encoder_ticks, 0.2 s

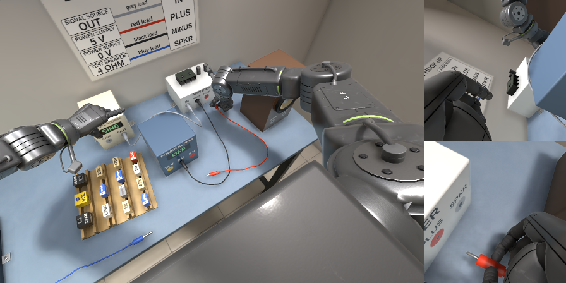R joints 59 49 -86 71 58 -58 134, 585 -349 839, 31 44 -84, -1 -88 -47, 2, tips 15 27 90, 15 46 92, 5 38 53, -8 36 47, -18 35 43. L joints 85 39 -111 97 44 0 16, 568 17 1003, 44 -32 -84, -17 89 -43, 61, tips 13 11 103, 13 -89 104, 5 -37 62, -8 -34 56, -18 -33 50. Torso joints 809. Base. Head -32 57. Camera 114 -38 1465, 45 -29 -84, -53 -85 0
2723,2601,1075,2854,2711,1385,3568,2,15,27,90,15,46,92,5,38,53,-8,36,47,-18,35,43,3013,2489,784,3148,2554,2044,2233,61,13,11,103,13,-89,104,5,-37,62,-8,-34,56,-18,-33,50,809,0,0,2048,1682,2702

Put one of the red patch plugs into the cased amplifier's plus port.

2722,2590,1077,2832,2712,1391,3558,0,16,36,87,18,39,87,5,38,53,-8,35,47,-18,35,43,3012,2490,785,3150,2554,2043,2232,61,13,10,103,13,-88,104,5,-37,62,-8,-34,56,-17,-33,49,809,0,0,2048,1683,2702
